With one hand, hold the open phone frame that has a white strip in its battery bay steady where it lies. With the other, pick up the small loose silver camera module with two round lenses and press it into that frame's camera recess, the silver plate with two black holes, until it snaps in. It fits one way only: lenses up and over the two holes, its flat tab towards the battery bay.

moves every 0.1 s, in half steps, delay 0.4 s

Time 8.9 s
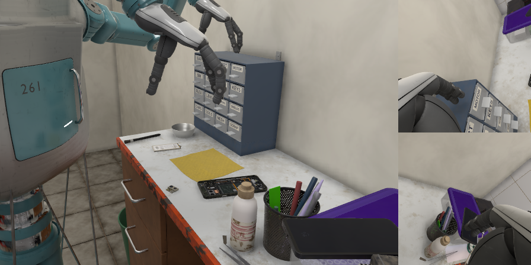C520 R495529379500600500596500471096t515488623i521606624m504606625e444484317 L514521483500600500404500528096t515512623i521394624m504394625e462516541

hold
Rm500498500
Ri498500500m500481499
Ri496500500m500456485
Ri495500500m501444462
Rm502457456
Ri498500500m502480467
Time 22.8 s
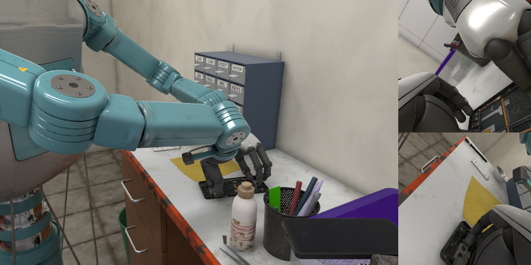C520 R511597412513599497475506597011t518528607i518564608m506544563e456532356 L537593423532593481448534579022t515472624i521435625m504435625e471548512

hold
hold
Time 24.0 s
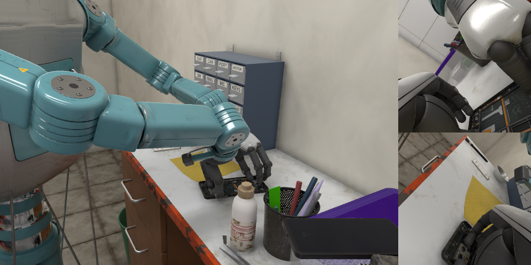C520 R511598413513599497475506597014t516526607i517566608m506544563e456532356 L537593423532593481448534579022t515472624i521435625m504435625e471548512

R500496500m500500505
R502490501t500503500i500497500m500500504
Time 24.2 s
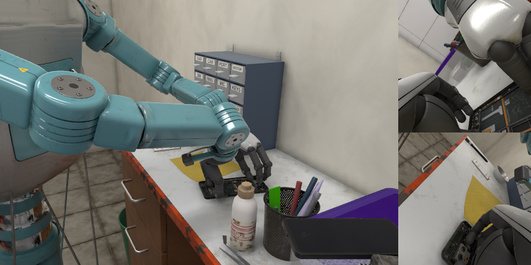C520 R511598413513599497475506597017t516524607i517569608m506544564e456532356 L537593423532593481448534579022t515472624i521435625m504435625e471548512

R504492501503498499500t501505500i501495500
R503498502506498502500
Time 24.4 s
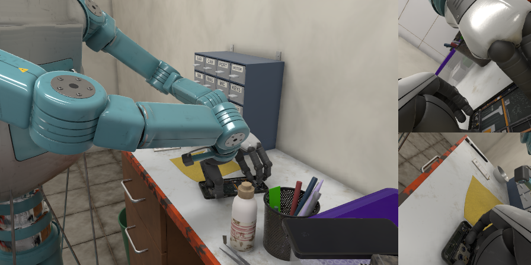C520 R511598413513599497475506597017t517524607i517569608m506544569e456532356 L537593423532593481448534579022t515472624i521435625m504435625e471548512

Ri501495500
Ri500496500
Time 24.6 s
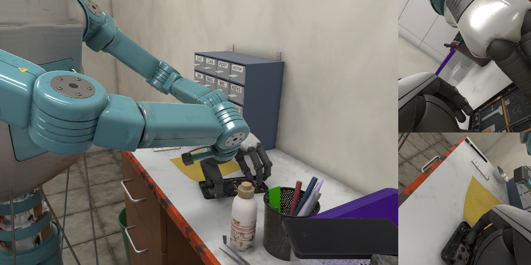C520 R511597413513599497475506597017t517524607i517569607m506544573e456532356 L537593423532593481448534579022t515472624i521435625m504435625e471548512

Rt500502499
Rt500502500i500495500 Lt500505501
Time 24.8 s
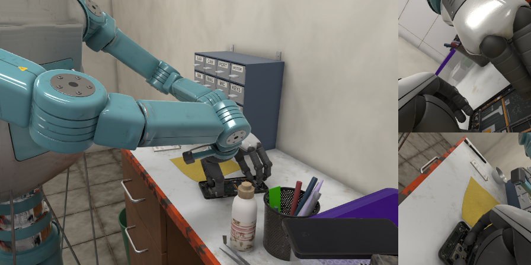C520 R512597413514599498474505596014t517526607i517567608m506544574e456531356 L537593423532593481448534579022t515472624i521435625m504435625e471548512

Rt500503500i501495500
Rt500503500i501495500
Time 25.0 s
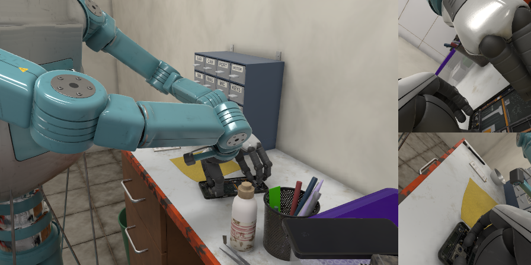C520 R512597413513599500474503596009t518529607i518564608m506544574e456532356 L537593423532593481448534579022t515472624i521435625m504435625e471548512

Rt500504500i501495500
Ri500495500
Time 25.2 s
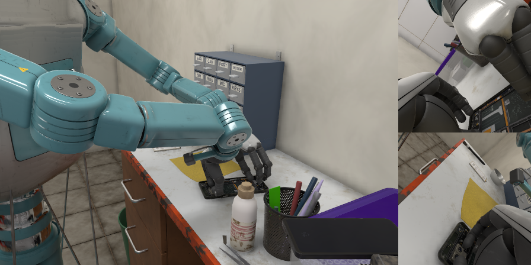C520 R512597413513599500474503596008t518530607i518562608m506544574e456532356 L537593423532593481448534579022t515472624i521435625m504435625e471548512

Rt500503500i500495500
Rt500503500i500496500
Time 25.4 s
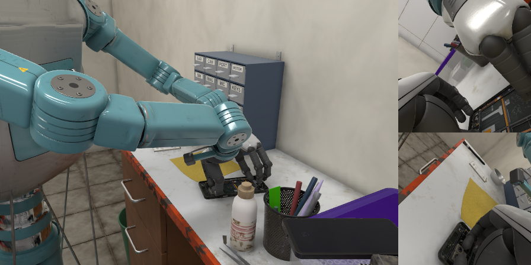C520 R512597413513599500474503596004t518532607i518558608m506544574e456532356 L537593423532593481448534579022t515472624i521435625m504435625e471548512

Rt500503500
Rt500504500
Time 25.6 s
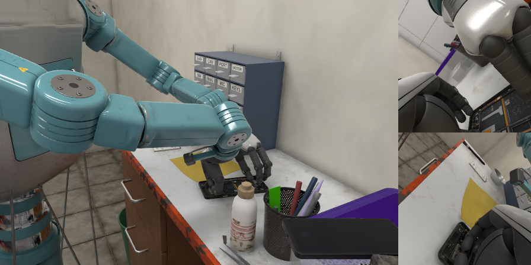C520 R512597413513599500474503596001t518534607i519556608m506544574e456532356 L537593423532593481448534579022t515472624i521435625m504435625e471548512

R502500501t500504500
Rt500505500
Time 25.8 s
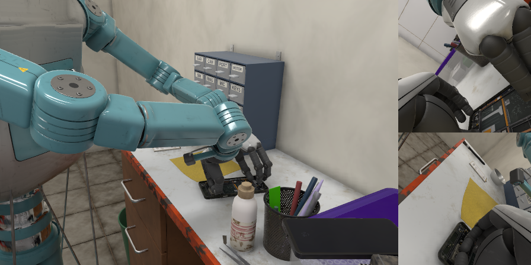C520 R512597413513599500474503596000t518536607i519553608m506544574e456532356 L537593423532593481448534579022t515472624i521435625m504435625e471548512

Rt500500499i500499499
Rt500502498i501497498m500500499
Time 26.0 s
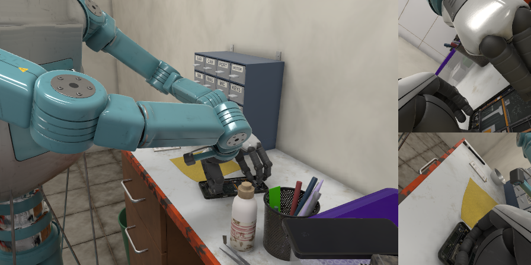C520 R512597413513599500474503596000t518537607i519552608m506544574e456532356 L537593423532593481448534579022t515472624i521435625m504435625e471548512

Rm500500497
hold
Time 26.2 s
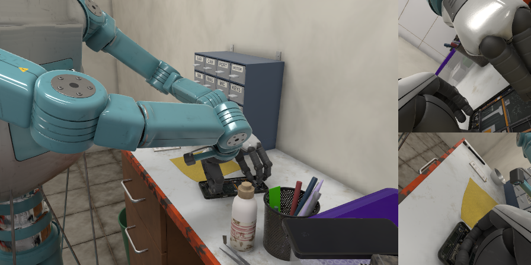C520 R512597413513599500474503596000t518539607i519552608m506544574e456532356 L537593423532593481448534579022t515472624i521435625m504435625e471548512

R500504500m500500497
R500510500m500500497
R500514500m500500497
R500514500
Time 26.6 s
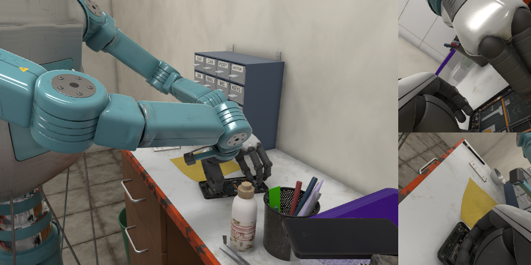C520 R512597413513599500474503596000t518540606i520551608m506544573e456532356 L537593423532593481448534579022t515472624i521435625m504435625e471548512

R501518498t500503499i500497499
R501522498t501506497i501494497m500500499
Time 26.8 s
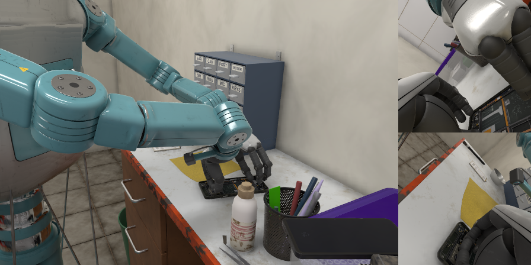C520 R512597413513599500474503596000t518540606i520551608m506544571e456532356 L537593423532593481448534579022t515472624i521435625m504435625e471548512

R499526497t501509496i501493496m500500497
R499530497i501493497 L502510501t500505500
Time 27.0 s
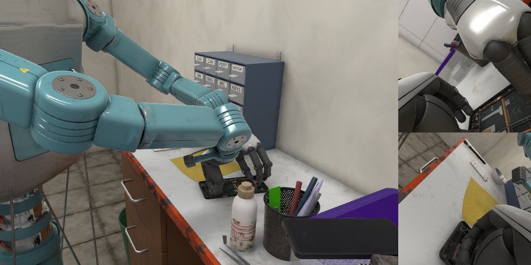C520 R512598413513599500474503596000t518540606i520551607m506544569e456532357 L537593423532593481448534579022t515472624i521435625m504435625e471548512

R499530494t501508497m500500497
R499530494m500501497
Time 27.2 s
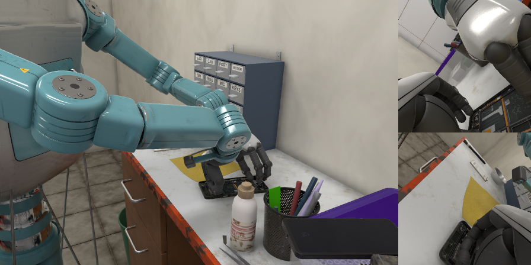C520 R512598413513599501474503597000t517540605i520550606m506544568e456532358 L537593423533593481449534579022t515472624i521435625m504435625e471548512

hold
hold
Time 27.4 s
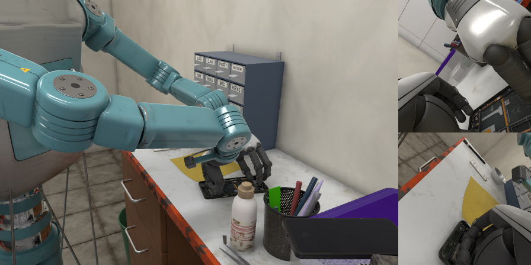C520 R512598414513599501474503597000t518540605i521550606m506544567e456532358 L537593423533593481449534579022t515472624i521435625m504435625e471548512

hold
Lt501505502
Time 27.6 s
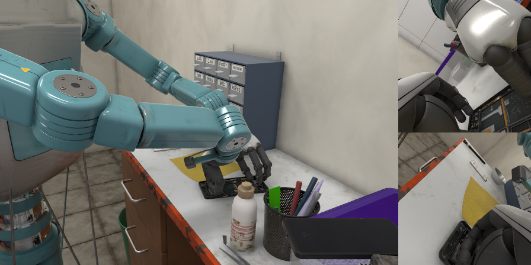C520 R512598414513599501474502596000t517540604i520550605m506544565e456532359 L537593423533593481449534579022t515472624i521435625m504435625e471548512

hold
hold
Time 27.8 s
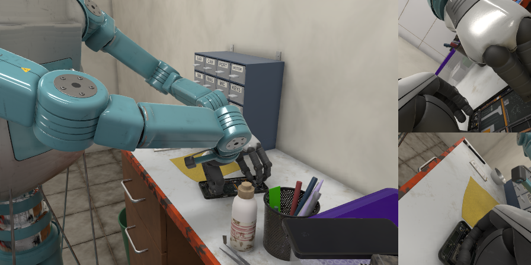C520 R512598414513599501474502596000t517540604i520550605m506545563e456532359 L537593423533593481449534579022t515472624i521435625m504435625e471548512

R498532492m500500499
R498536492
hold
R498538492
hold
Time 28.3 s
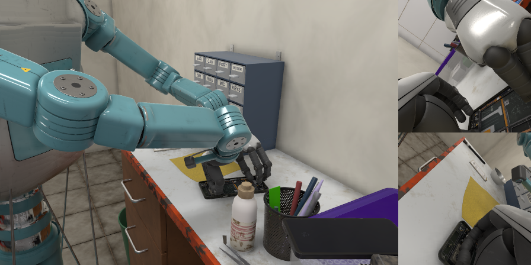C520 R512598414513599501474502596000t517540604i520550605m506545563e456532359 L537593423533593481449534579022t515472624i521435625m504435625e471548512

R498538492 Lt501505501
hold
hold
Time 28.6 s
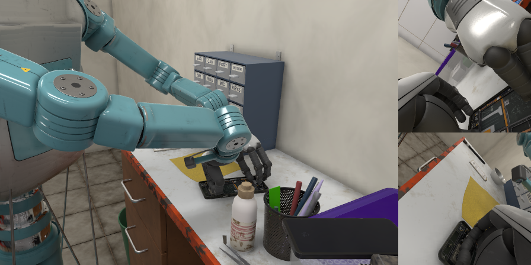C520 R512598414513599501474502596000t517540604i520550605m506545562e456532359 L537593423533593481449534579022t515472625i521435625m504435625e471548512

hold
hold
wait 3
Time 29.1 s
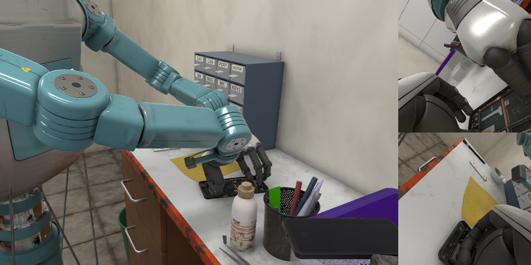C520 R512598414513599501474502597000t517540604i520550605m506545562e456532359 L537593423533593481449534579022t515472625i521435625m504435625e471548512

hold
hold
Lt502505500
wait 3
Lt501505501
L502510501
hold
hold
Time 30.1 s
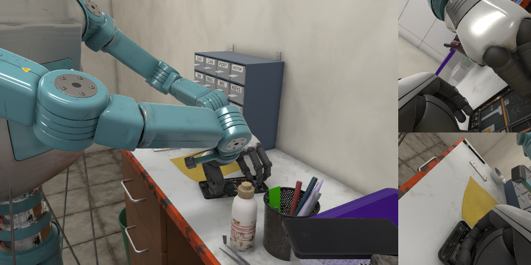C520 R512598414513599501474502596000t517540604i520550605m506545562e456532359 L537593423533593481449534579022t515472624i521435625m504435625e471548512

hold
Lt501504502
hold
L504512501
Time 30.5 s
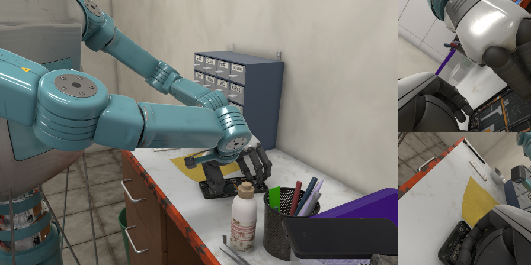C520 R512598414513599501474502597000t517540604i520550605m506545562e456532359 L537593423533593481449534579022t516472624i521435625m504435625e471549512

L504512501
L502512501t500504501
hold
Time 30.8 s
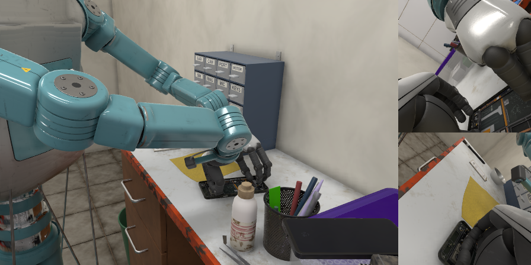C520 R512598414513599501474502597000t517540604i520550605m506545562e456532359 L537593423533593481449534579022t516472624i521435625m504435625e471549512

R498538492 L502510501
hold
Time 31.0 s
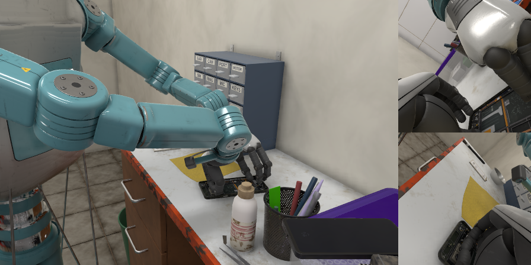C520 R512598414513599501474502597000t517540604i520550605m506545562e456532359 L537592423533593481449534579022t516472625i521435625m504435625e471548511

L503512502
Lt500504500
hold
L503510502
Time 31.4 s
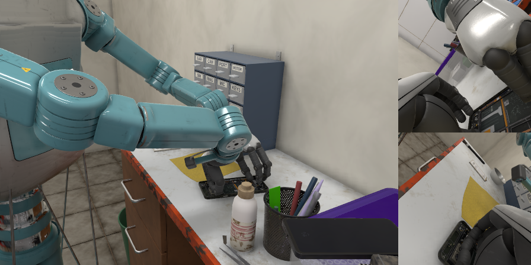C520 R512598414513599501474502597000t517540604i520550605m506545562e456532360 L537592423533593481449534579022t515472625i521435625m504435625e471548512

hold
L504510501t500505501
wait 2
R497528491 Lt499504501
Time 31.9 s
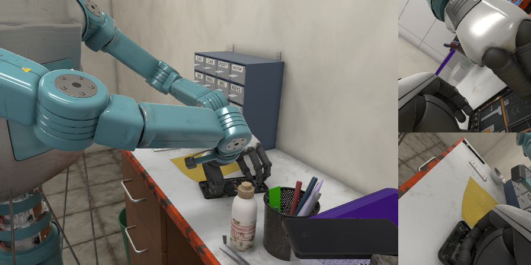C520 R512598414513599501474502597000t517540604i520550605m506545562e456532360 L537593423533593481449534579022t516472624i521435625m504435625e471548512

R497516491
R498508492
R499500490
R502500489496500499500 L501510503
